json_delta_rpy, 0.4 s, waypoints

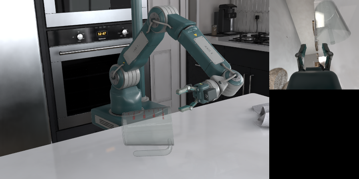R 541 -181 125, -18 -98 -11, 8 10 -99, 44. Base. Camera 1189 -873 435, -75 60 -28, 63 77 -5

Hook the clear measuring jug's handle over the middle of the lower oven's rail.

{"arm": {"position": {"x": -0.2, "y": -1.9, "z": -9.0}, "rotation": {"roll": 0.2, "pitch": 0.1, "yaw": 0.0}}}
